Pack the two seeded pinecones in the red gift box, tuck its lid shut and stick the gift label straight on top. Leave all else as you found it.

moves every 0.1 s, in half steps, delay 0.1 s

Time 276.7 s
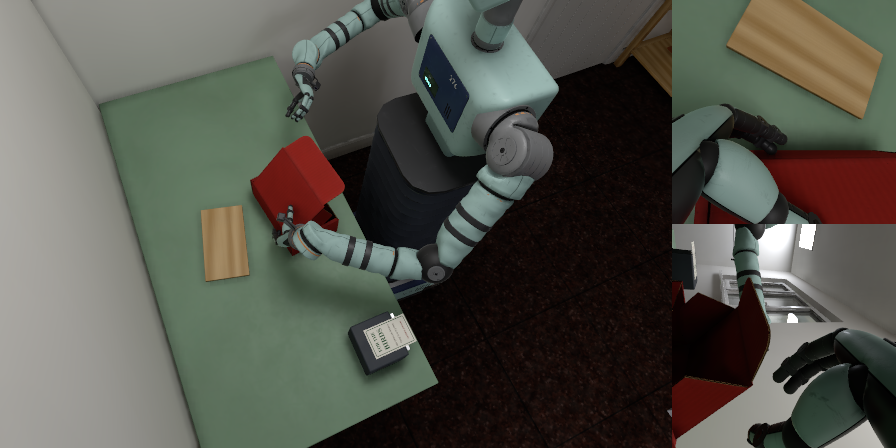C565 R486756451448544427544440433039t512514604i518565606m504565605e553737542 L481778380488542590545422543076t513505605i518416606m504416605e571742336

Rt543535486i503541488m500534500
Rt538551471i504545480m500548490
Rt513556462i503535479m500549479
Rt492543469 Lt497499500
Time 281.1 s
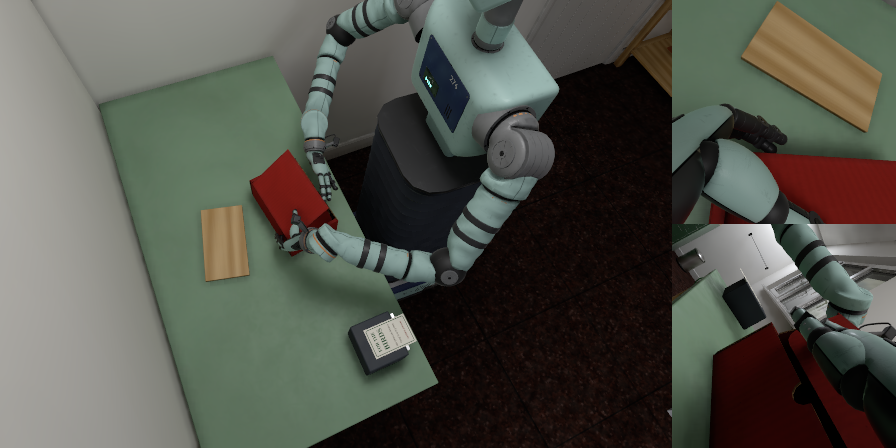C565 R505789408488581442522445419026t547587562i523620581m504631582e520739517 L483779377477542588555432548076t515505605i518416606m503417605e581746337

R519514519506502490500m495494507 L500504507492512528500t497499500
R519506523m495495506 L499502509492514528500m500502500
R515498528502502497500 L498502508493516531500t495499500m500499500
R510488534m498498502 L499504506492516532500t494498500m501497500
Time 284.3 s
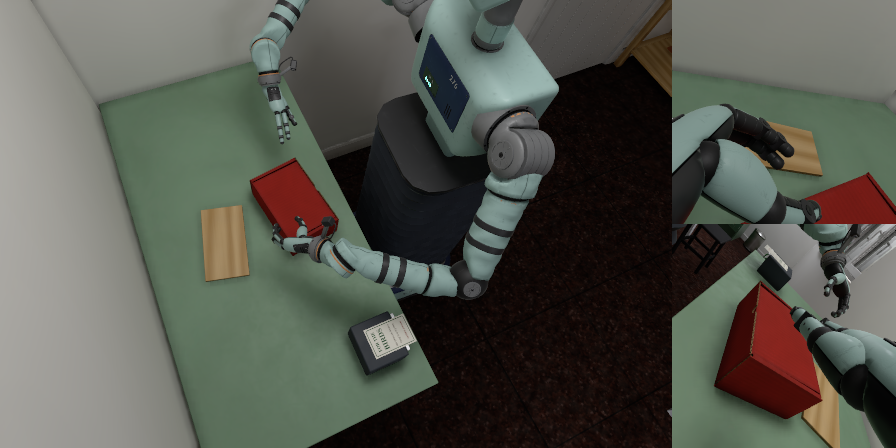C565 R477769452505598480520479404024t547587562i523620581m504628586e508700536 L484760369476543587591478535033t512484605i518437606m503438606e589742327

Lt500497500i500506500m500506500
Lt500496500i500505500
Lt501497499i500504499m500503499 B498500503
Lt500499500i500502500 B489501516
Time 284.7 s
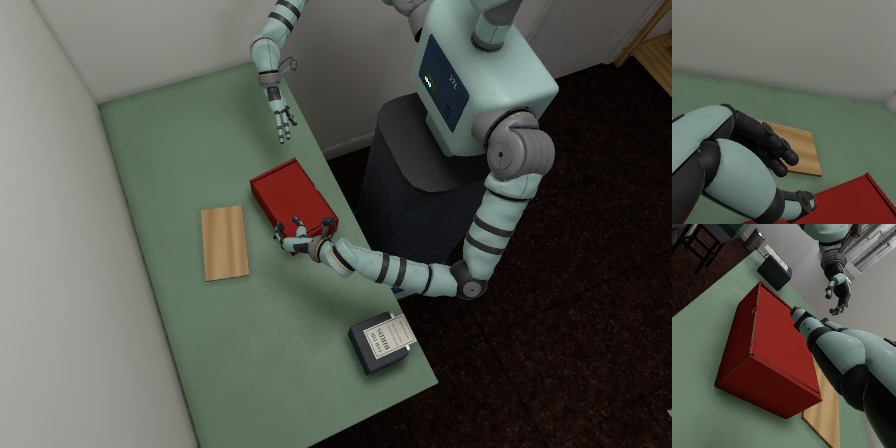C565 R477769452505598480520479404024t547587562i523620581m504628586e508700536 L485760369476543587591478535021t513478605i518444606m503444606e590742327

Lt500499500 B477502533
Li500499500 B468503547
Lt500499500 B463503554
B464503552
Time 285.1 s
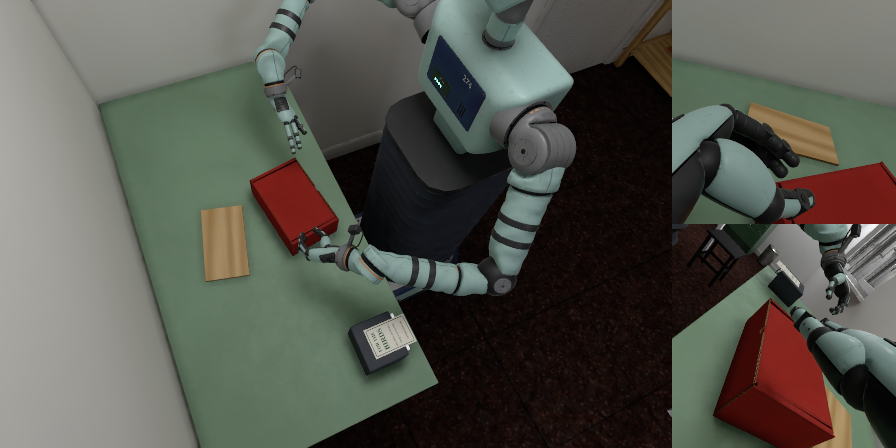C565 R488768441507598481532479408024t547587562i523620581m504628586e507700528 L507760360465543583586478547020t513478605i518445605m503445605e617742332

B472502542
B484501524
hold
hold
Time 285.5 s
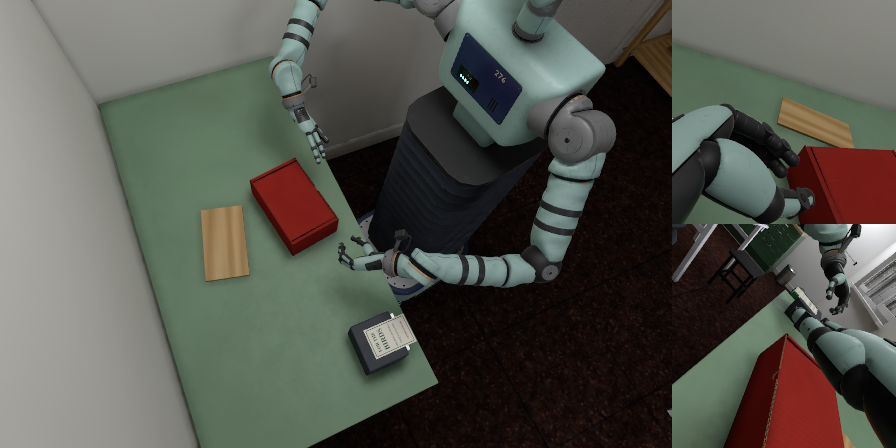C565 R497768435508598481540479411024t547587562i523620581m504628586e507701522 L522760356458542580582479554020t513477605i518444605m503445605e632742336

hold
hold
hold
hold
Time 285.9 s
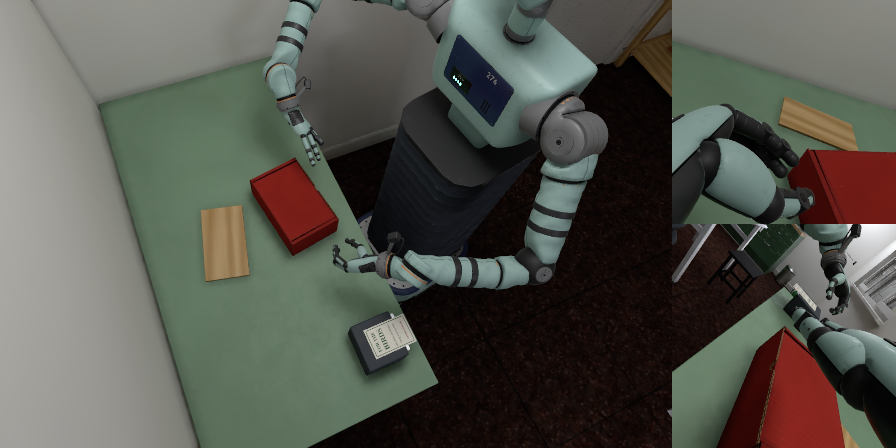C565 R495769435509598481540479411024t547587562i523620581m504628586e507700523 L520760355458543580582478554020t513477605i518444605m503445605e632742336

hold
R498500499
hold
hold
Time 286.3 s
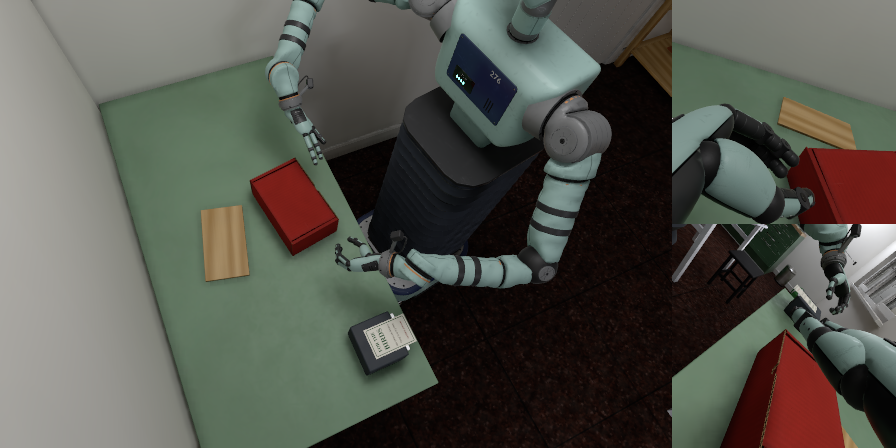C565 R495769435509598481540479411024t547587562i523620581m504628586e507701523 L520760355458543580582478554020t513477605i518444605m503445605e632742336

L517498492506498494500
L536500480516494486500
L556504462526488476500
L572508448536484468500
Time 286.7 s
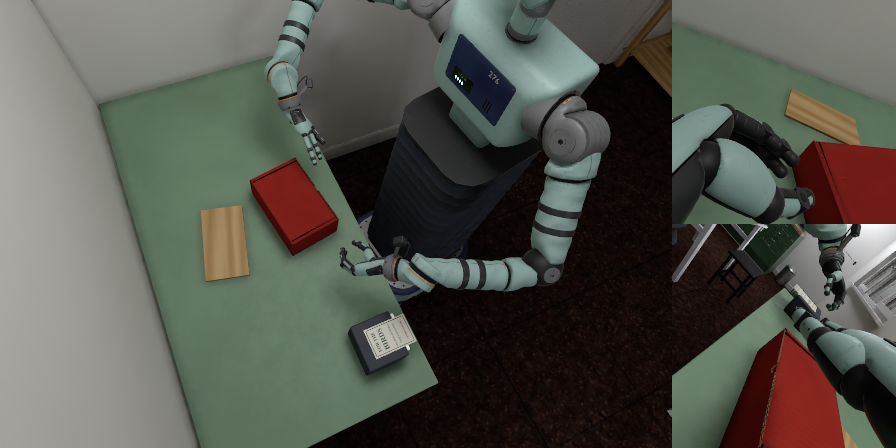C565 R495769435509598481540479411024t547587562i523620581m504628586e507700523 L527761351458537583576464554020t513477605i518444605m503444605e637739333

L583510441541484464500
L591510436543484461500
L597512433544482459500
L601514431543482461500
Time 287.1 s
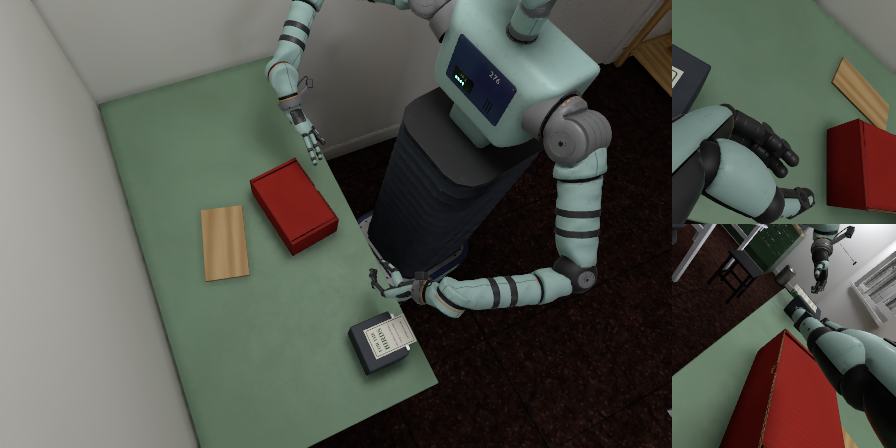C565 R495769435509598481540479411024t547587562i523620581m504628586e507700523 L546764337455522587552428546020t513477605i518444605m503444605e651730327

L599520427542484462500e543462487
L596528425540484461500e528470489
L583540419539484463500
L567552414538486465500
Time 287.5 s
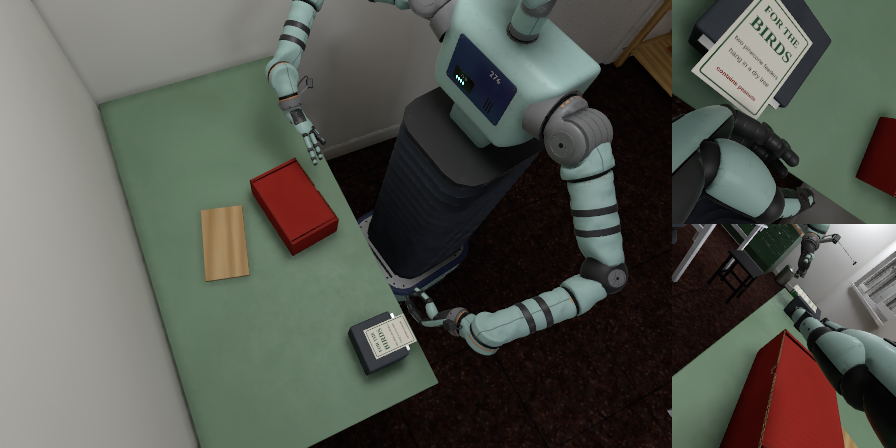C565 R496769435509598481540479411024t547587562i523620581m504628586e507701523 L567770320448508585524406524020t513477605i518444605m503444605e658723324

L543558411534486467500
L522558415528488473500
L507546436520492479500e396524502
L501530461511494486500e410520505
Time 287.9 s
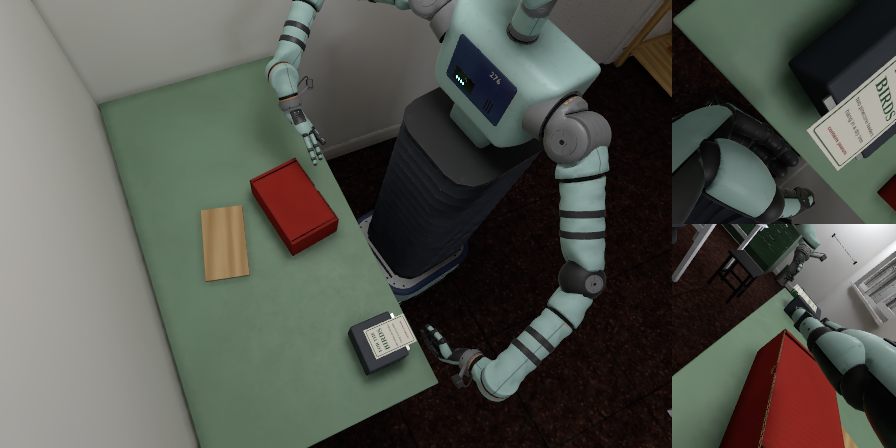C565 R495769434509598481540479411024t547587562i523620581m504628586e507700523 L573782302441500581503400503020t513477605i518444605m503444605e640726322

L499514486
L500502500501500498500
hold
hold
